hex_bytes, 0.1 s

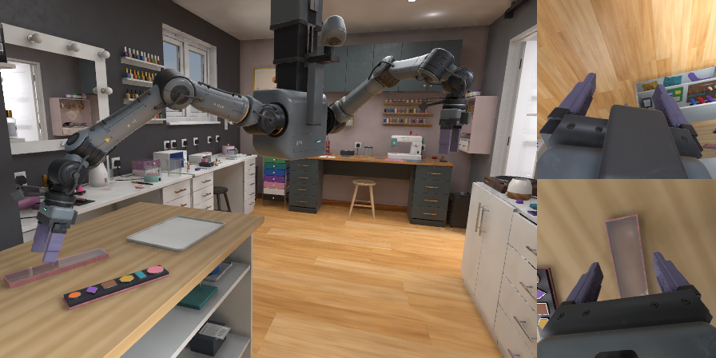R -563 345 764, -22 94 -26, -77 0 64, 81. L 572 90 1015, 0 100 0, -68 0 -73, 94. Base. Camera 401, 0 19 98, 100 -2 0

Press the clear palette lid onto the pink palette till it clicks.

76C803854800800800246800800800800800800000800800800
